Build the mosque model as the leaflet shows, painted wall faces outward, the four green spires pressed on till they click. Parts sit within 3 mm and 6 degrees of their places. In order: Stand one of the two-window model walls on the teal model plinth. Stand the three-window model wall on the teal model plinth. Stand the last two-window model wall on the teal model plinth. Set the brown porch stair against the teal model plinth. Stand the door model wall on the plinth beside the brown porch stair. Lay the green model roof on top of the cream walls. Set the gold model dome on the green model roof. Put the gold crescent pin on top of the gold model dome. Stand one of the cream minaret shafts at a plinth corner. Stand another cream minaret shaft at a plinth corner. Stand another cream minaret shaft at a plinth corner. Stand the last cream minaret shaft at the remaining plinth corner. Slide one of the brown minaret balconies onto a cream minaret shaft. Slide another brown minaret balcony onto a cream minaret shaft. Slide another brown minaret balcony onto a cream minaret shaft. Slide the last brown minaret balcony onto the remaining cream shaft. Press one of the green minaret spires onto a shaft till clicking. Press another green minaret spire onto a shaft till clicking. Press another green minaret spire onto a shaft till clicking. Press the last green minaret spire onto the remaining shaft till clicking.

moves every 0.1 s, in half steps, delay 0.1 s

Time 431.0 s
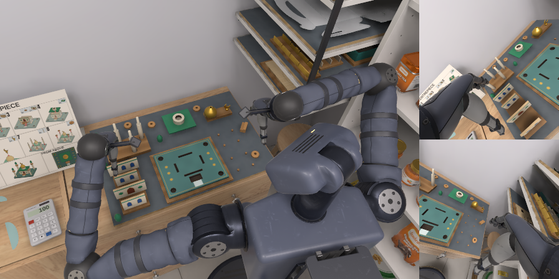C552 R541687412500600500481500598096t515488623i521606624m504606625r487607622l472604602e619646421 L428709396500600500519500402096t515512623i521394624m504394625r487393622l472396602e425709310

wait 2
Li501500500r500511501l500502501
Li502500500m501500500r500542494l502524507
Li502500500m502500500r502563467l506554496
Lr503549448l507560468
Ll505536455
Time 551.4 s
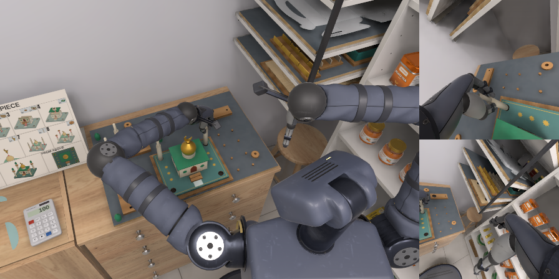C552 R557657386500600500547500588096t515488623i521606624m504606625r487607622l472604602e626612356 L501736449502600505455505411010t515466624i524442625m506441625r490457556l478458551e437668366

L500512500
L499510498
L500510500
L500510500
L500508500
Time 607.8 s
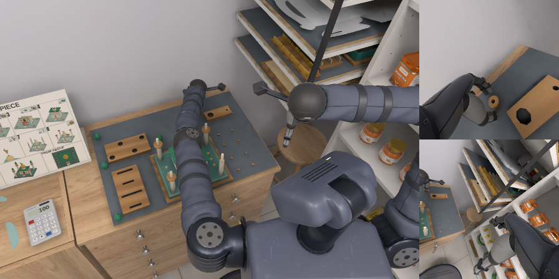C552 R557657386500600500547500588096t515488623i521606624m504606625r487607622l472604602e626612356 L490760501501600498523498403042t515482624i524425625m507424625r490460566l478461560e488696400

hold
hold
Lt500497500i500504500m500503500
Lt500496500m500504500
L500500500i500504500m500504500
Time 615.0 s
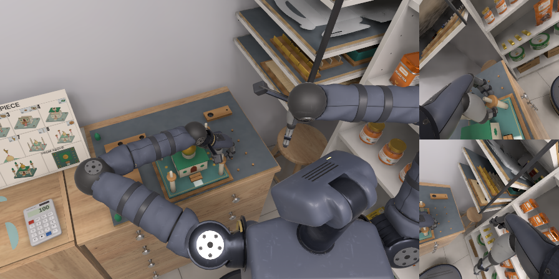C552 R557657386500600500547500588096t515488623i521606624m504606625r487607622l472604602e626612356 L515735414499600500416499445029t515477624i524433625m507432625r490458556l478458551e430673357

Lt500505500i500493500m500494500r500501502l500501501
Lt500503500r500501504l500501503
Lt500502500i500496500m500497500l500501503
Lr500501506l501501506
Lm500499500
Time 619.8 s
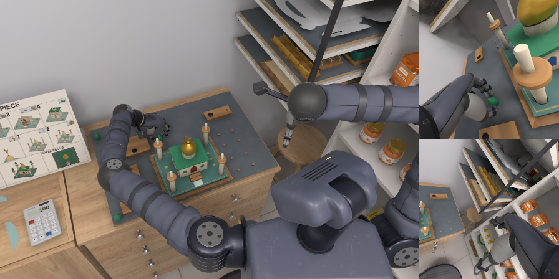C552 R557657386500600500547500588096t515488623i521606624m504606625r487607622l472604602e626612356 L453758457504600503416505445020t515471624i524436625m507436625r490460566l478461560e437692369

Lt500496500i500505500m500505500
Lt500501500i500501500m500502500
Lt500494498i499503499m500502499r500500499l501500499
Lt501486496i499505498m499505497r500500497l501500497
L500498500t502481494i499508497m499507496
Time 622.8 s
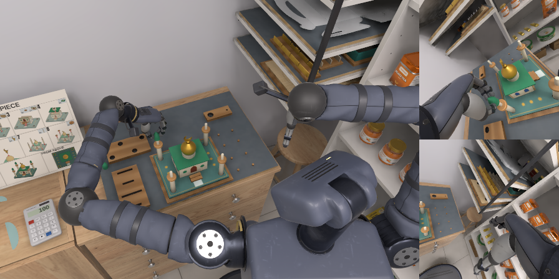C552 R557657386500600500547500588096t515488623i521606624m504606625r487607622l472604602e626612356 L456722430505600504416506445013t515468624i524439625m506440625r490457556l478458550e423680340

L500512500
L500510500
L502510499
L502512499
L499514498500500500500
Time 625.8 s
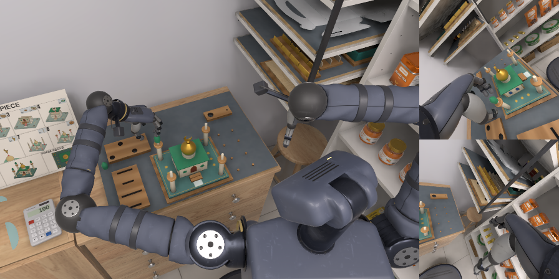C552 R557657386500600500547500588096t515488623i521606624m504606625r487607622l472604602e626612356 L449713417505600503408506461034t515477624i524429625m506429625r490460566l478461559e421682333

L458552421497534499500
L459552420498534501500
L459552420498534501500
L459550420498534501500
L457550419498534501500
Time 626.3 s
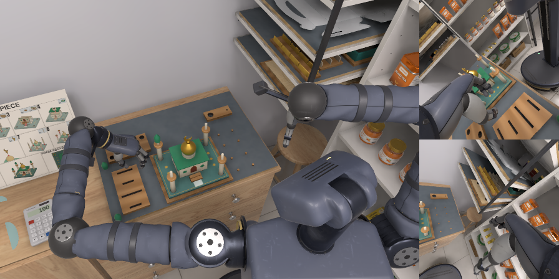C552 R557657386500600500547500588096t515488623i521606624m504606625r487607622l472604602e626612356 L437728393505600501400505495034t515477624i524429625m506429625r490460566l479461559e420687320

L458552421497534499500
L459552420497532499500
L460550421498532501500e505516464
L463550427499530503500e505518469
L466548439499526503500
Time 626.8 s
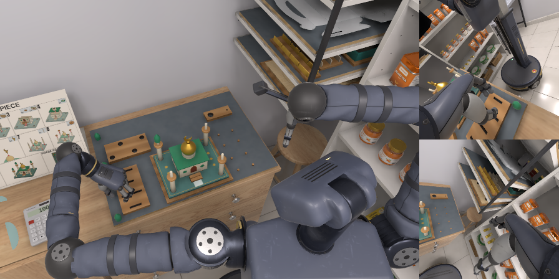C552 R557657386500600500547500588096t515488623i521606624m504606625r487607622l472604602e626612356 L427741374505600499403505522034t515477624i524429625m506429625r490460566l479461559e421691309

L480544463498516501500
L493536486
L500520500
hold
hold
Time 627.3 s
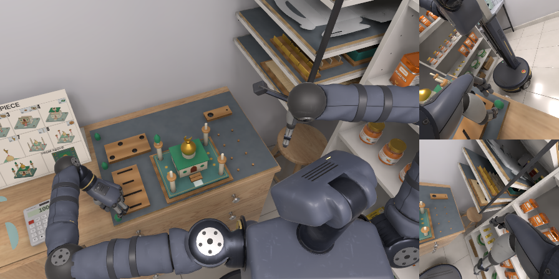C552 R557657386500600500547500588096t515488623i521606624m504606625r487607622l472604602e626612356 L424749369505600497405505529034t515477624i524429625m506429625r490460566l479461559e421691308

hold
hold
L503510501
L505522502502500499500
L505532502
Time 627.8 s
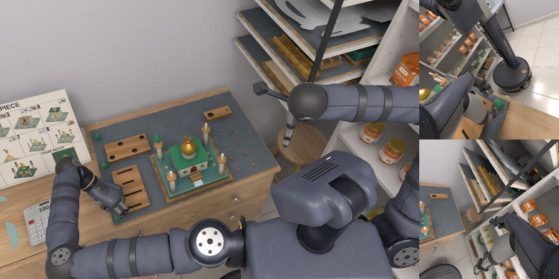C552 R557657386500600500547500588096t515488623i521606624m504606625r487607622l472604602e626612356 L425751369505600498404505529034t515477624i524429625m506429625r490460566l479461559e421691308

L502536499
L502530499
L500520500
L500510500
hold
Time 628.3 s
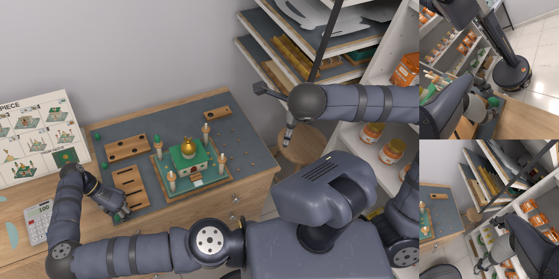C552 R557657386500600500547500588096t515488623i521606624m504606625r487607622l472604602e626612356 L425758369505600498405505529034t515477624i524429625m506429625r490460566l479461559e421690310

hold
Lt500497500i500504500m500503500
Lt500496500i500505500m500504500
Li500505500m500504500
Lt500497500i500505500m500504500
Lt500497500i500505500m500504500
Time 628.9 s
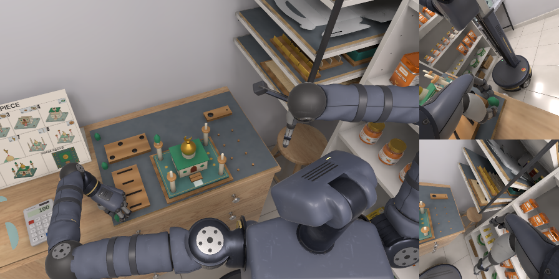C552 R557657386500600500547500588096t515488623i521606624m504606625r487607622l472604602e626612356 L425758369505600498405505529023t515473624i524436625m506434625r490460566l479461559e421690310

Lt500497500i500505500m500504500
Lt500497500i500505500m500504500
Lt500497500i500505500m500504500
Lt500501500i500500499m500504500
Lm500504500
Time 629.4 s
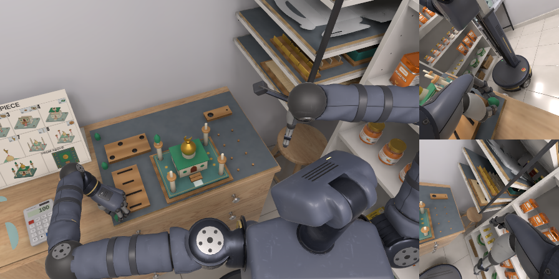C552 R557657386500600500547500588096t515488623i521606624m504606625r487607622l472604602e626612356 L425758369505600498404505529017t515472624i524440626m506440625r490460566l479461559e421690310

Lm500505500
Lt501494499i499503500m500501499
Lt501488497i499506499m500502498r500500497l500500498
Lt501489498i499505499
L500498500t501490498i499505499m500503499r500500497l501500497
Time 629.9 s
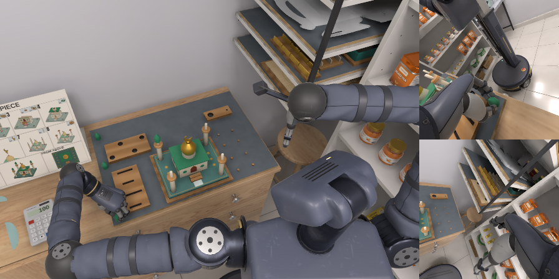C552 R557657386500600500547500588096t515488623i521606624m504606625r487607622l472604602e626612356 L425758369505600498404505529014t515470624i524440625m506441625r490460564l479461558e421690310

L502486499t501489497i499506498m500504498r500500497
L504470500500498500500t501488497i499507498m500505498r500500497l501500498
L521452501500490500500t501488497i499508498m500506498r500500497l500500498
L541442502500480500500t502488497r500500497l500500498
L559442503500470500500l500500498e509516458
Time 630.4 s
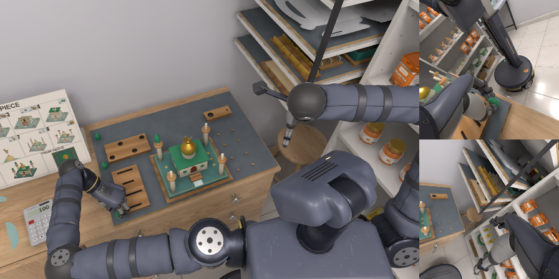C552 R557657386500600500547500588096t515488623i521606624m504606625r487607622l472604602e626612356 L429748369505600499403505522014t514470624i524441626m507441625r490460560l479461554e422691305

L567446506500466500500m499506497r500499497l500499498e510518460
L570452507500464500500t503486496i498508497m499507497l500499498
L569458509499462498500t503484495i498509496m499508496
L567458515501462497500t503482494i498510496r499499499l500499499
L563458521502464499500
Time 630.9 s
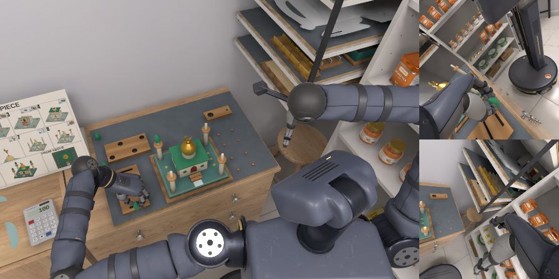C552 R557657386500600500547500588096t515488623i521606624m504606625r487607622l472604602e626612356 L449734373505600501401505485012t514469624i524442625m505442625r490459557l478459551e424694295

L558458528500464500500r499499499l500499499
L552458535499462498500r500498499
L549458543501462497500
L547460548502464499500e492498526
L546460554500464500500
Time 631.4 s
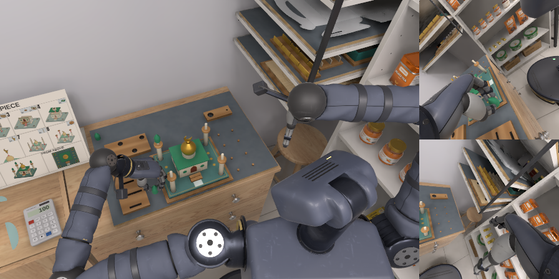C552 R557657386500600500547500588096t515488623i521606624m504606625r487607622l472604602e626612356 L462724382504600502411505455012t514469624i524441625m505442625r490457556l478458551e423693298

L543460557500464500500t503486496i498509497m500506497
L539466554500466500500t503488497i498508497m500505498
L533476546502470499500t503486496i498509497m500506497
L519500526502482499500t503483495i497510496m500507497
L508520507t503485496i498509497m500506498
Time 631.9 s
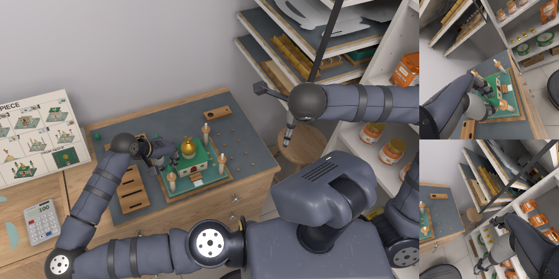C552 R557657386500600500547500588096t515488623i521606624m504606625r487607622l472604602e626612356 L471717395504600503426505432013t515469624i524441625m505442625r490457556l478458551e421690308

L500518500500498500500t502487496m500505498
L499508498t502488497i498508497
hold
hold
hold
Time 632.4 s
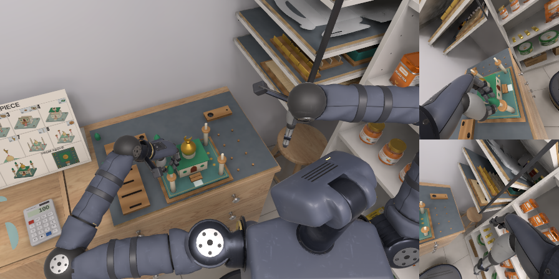C552 R557657386500600500547500588096t515488623i521606624m504606625r487607622l472604602e626612356 L471720395504600503427505432013t514470624i523441625m506442625r490457556l478458551e421690308

L500500500502500499500
L501502502503500496500
L501506502503500496500
L501508502
L501510502
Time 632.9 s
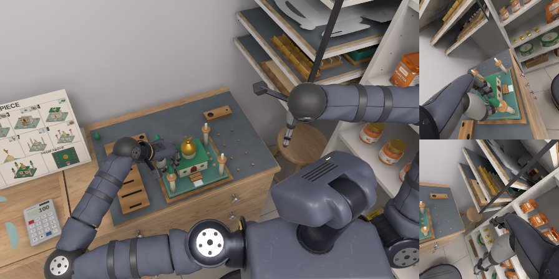C552 R557657386500600500547500588096t515488623i521606624m504606625r487607622l472604602e626612356 L471721396506600505427507432013t514470624i523441625m505442625r490457556l478458551e421690307

L500512500
L500512500
L502512499
L502510499m501503498
L500510500
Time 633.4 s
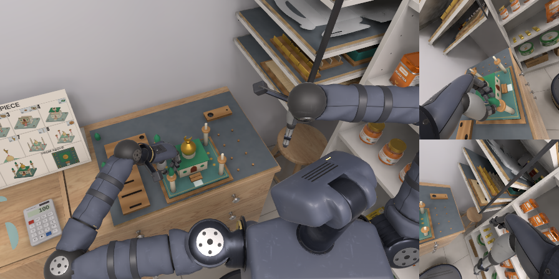C552 R557657386500600500547500588096t515488623i521606624m504606625r487607622l472604602e626612356 L472724396506600505427508432013t514470624i523441625m506442625r490457556l478458551e421690306

L500514500t502485496i499510497m500505498
L500518500t503483494i498511496m500506497
L497520499t503482494m500507497
L497520499
Li498510497m499508497
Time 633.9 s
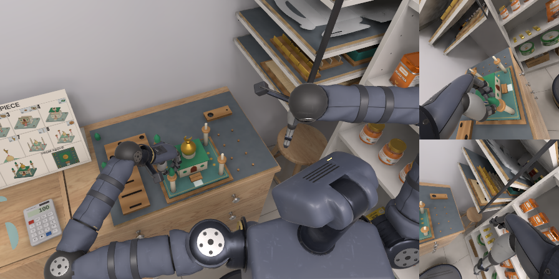C552 R558657385500600500547500588096t515488623i521606624m504606625r487607622l472604602e626612356 L472725396506600506427508432013t514469624i524441625m506441624r490457556l478458551e421690306

hold
hold
L497508499
L497500499t502487497i499508498m500506498
Lt501496499i500503499m500502499
Lt500501500i500499500m500499500
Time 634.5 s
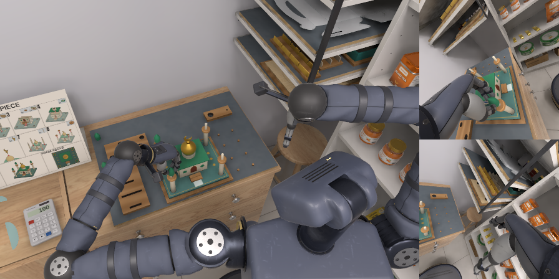C552 R557657386500600500547500588096t515488623i521606624m504606625r487607622l472604602e626612356 L471724396506600505427508432013t514469624i524441626m506441625r490457556l478458551e421690306

L500502500t500502500i499497500m500497500
Lt500503500i499496500m500496500
Lt500504500i500496500m500495500
Lt501508500i500491500m500491500r500502504l500501504
Lt501504500l500501503
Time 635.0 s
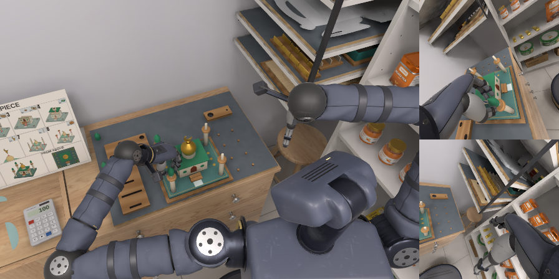C552 R557657386500600500547500588096t515488623i521606624m504606625r487607622l472604602e626612356 L471725396506600505427507432026t514475624i524434626m506434625r490457557l478459552e421690306

Lm501495500r500502506l501502505
Ll500500503
L500496500r500500504l500500503
L500482500r500500502l500500502
L500462500t500501500m500499500r500500502
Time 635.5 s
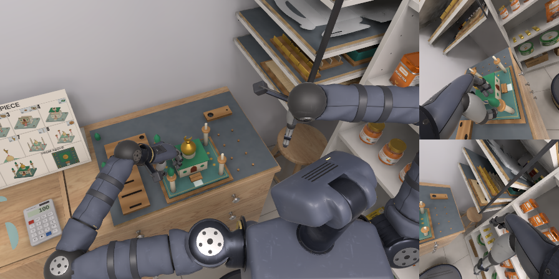C552 R557657386500600500547500588096t515488623i521606624m504606625r487607622l472604602e626612356 L471723396506600505427508432033t515477624i523429626m507429625r490459564l478460557e421690306

L496438502500498500500r500500502l500500501
L487424506500492500500l500500501
L468448513500480500500
L450484522498470501500
L439514525498466501500e504510489
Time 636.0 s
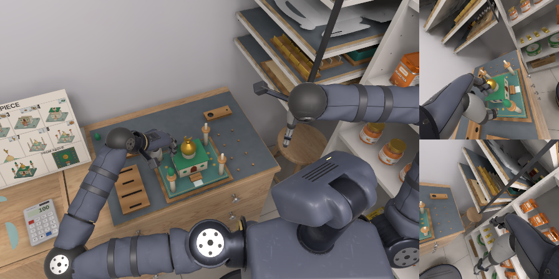C552 R557657386500600500547500588096t515488623i521606624m504606625r487607622l472604602e626612356 L465710398505600506437507423034t514478624i523429626m507428625r490459566l478460559e421689308

L436530524500464500500l501501501
L438536523500462500500r500501500
L441536524499464503500
L439534525499464503500
L439536525500462500500
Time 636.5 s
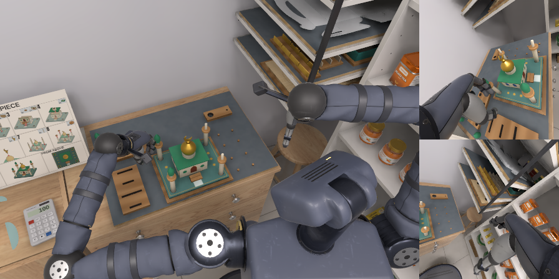C552 R557657386500600500547500588096t515488623i521606624m504606625r487607622l472604602e626612356 L446720406502600506470506405034t514478624i523429626m507428625r490460566l479461560e422690305

L438538523501464502500
L438536523499464503500
L439534525499464503500
L441536524500464500500
L439536525500464500500
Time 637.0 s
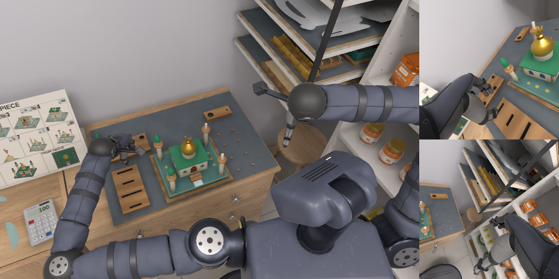C552 R557657386500600500547500588096t515488623i521606624m504606625r487607622l472604602e626612356 L430729412500600505501505400034t514478624i523429626m507428625r490460566l479461560e421689306

L439536525499464503500
L439536525499462503500
L439536525501462502500
L441534524500464500500
L441534524500464500500
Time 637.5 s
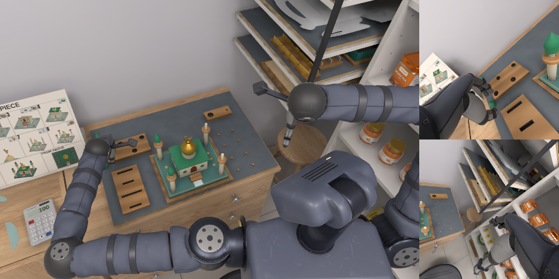C552 R557657386500600500547500588096t515488623i521606624m504606625r487607622l472604602e626612356 L413739418499600504535504406034t514478624i523429626m507428625r490460566l479461560e420688313

L442538523499466503500
L450540520499470503500
L468538513500480500500
L488534503
L500520500
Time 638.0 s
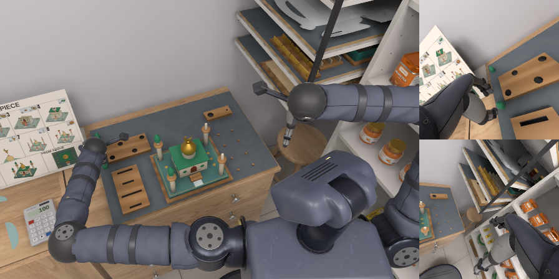C552 R557657386500600500547500588096t515488623i521606624m504606625r487607622l472604602e626612356 L403749422498600503554504416034t514478624i523429626m507428625r490460566l479461560e420688321

hold
hold
hold
L501516497501500502500
L501534497
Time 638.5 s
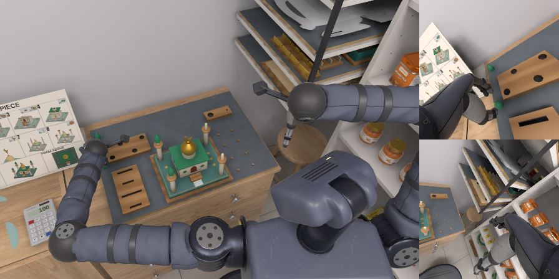C552 R557657386500600500547500588096t515488623i521606624m504606625r487607622l472604602e626612356 L403751422497600504554505416034t514478624i523429626m507428625r490460566l479461560e420688321

L502540499503500501500
L500532500
L500518500
hold
hold
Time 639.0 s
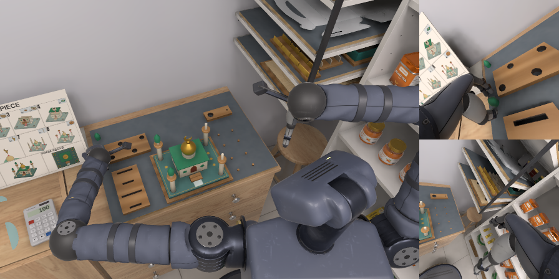C552 R557657386500600500547500588096t515488623i521606624m504606625r487607622l472604602e626612356 L403758422497600505554506416034t514478624i523429626m507428625r490460566l479461560e420688322

Lt501497500i500506499m500503500
Lt501496500m500504500
Li500506500m500504501
Lt500497500i500504500m500504500
Lt500497500i500504500m500505500
Li500505500m500505500
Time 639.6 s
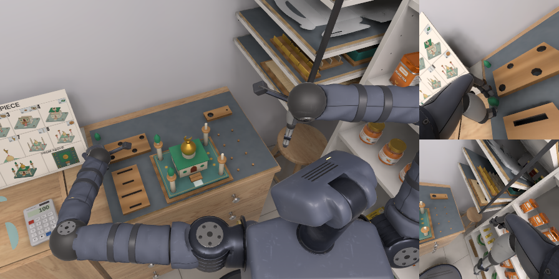C552 R557657386500600500547500588096t515488623i521606624m504606625r487607622l472604602e626612356 L403758422497600505554506416022t515473624i523437625m506435625r490460566l479461560e420688322

Lt500497500i500504500m500505500
Lt500497500i500505500m500505500
Lt500501500i500501500m500505500
Lm500505500
Lt500495499i500503499m500502499
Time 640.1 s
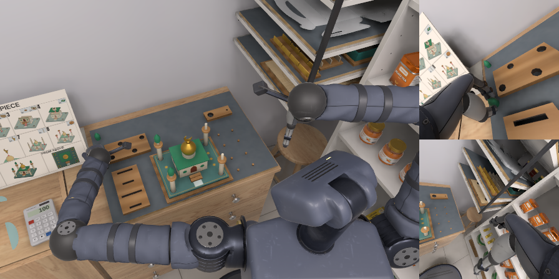C552 R557657386500600500547500588096t515488623i521606624m504606625r487607622l472604602e626612356 L403758422497600505554506416017t515473624i524441626m507442626r490460566l479461560e420688322

Lt501486497i499506498m499503498r500499498l500500498
L500498500t501487497r500500497l501500497
L500486500t501487497i499506498m500504498r500500497
L503468501i499507498m500505498r500500497l501499497
L513444498500504500500t501486496i499508497m500506497r500500497
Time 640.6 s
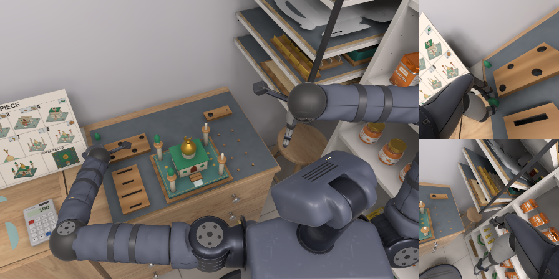C552 R557657386500600500547500588096t515488623i521606624m504606625r487607622l472604602e626612356 L403756422497600505554506416014t515470624i524442625m506441625r490460563l479461557e420688321

L523424498498510501500i498509497m500507497r500500497l500500498
L543416497500516500500t501485496r500500497l500500498
L563418497500524500500t502483495i498509497m499507497l500500498
L577426494500530500500t502482495i498510497m499508497r500499498l500499498
L585434492499534498500t502481494m499509496r500499498e501504488
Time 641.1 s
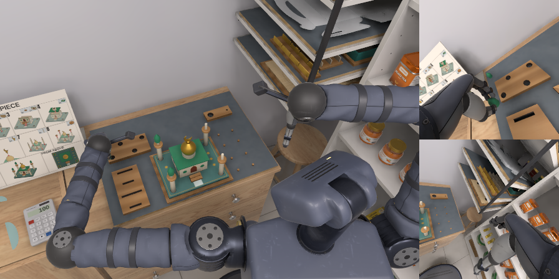C552 R557657386500600500547500588096t515488623i521606624m504606625r487607622l472604602e626612356 L414735421497600505541506409013t515470624i524442625m506442625r490460559l479460553e420687316

L590444493497538499500i498511496l500499499e501504497
L592450494497538499500r499499499l500499499e500500504
L595458494499538498500e500496509
L594462493499538498500e499496512
L594466493500538500500r500498499
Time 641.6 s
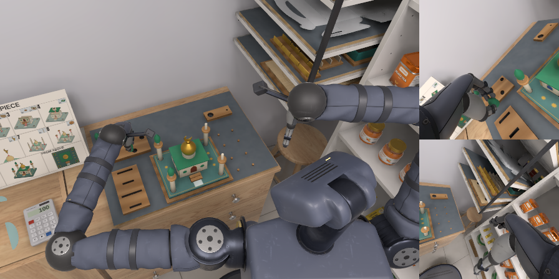C552 R557657386500600500547500588096t515488623i521606624m504606625r487607622l472604602e626612356 L439722419499600505508505400012t515470624i524443626m506442625r490459557l478459551e420687317

L595468494500538500500
L594472493499538498500
L592474494499538498500
L592474494499536498500e503486539
L594474493499536498500e505482542
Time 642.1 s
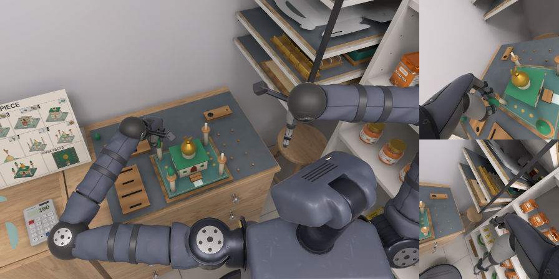C552 R557657386500600500547500588096t515488623i521606624m504606625r487607622l472604602e626612356 L464714418500600505472505404012t515470624i524443626m506442625r490457556l478459551e420685325

Re501498502 L594478493499538498500e506478544
L592480494499538498500
L592478494500538500500
L594482493500538500500
L592484494499536498500
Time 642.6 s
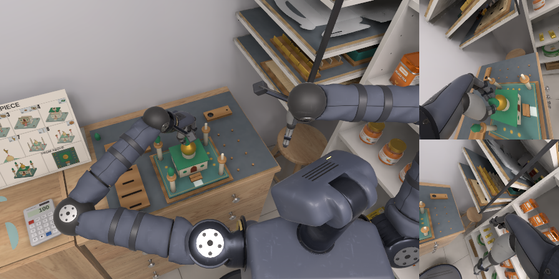C552 R557657386500600500547500588096t515488623i521606624m504606625r487607622l472604602e626612356 L490708416502600504440504420012t515470624i524443626m506442625r490457556l478459551e423679339

L592488494499536498500e523474562
L592498494500538500500
L588512493500536500500
L557544495499522498500t503481494m500508496
L523570498501510497500
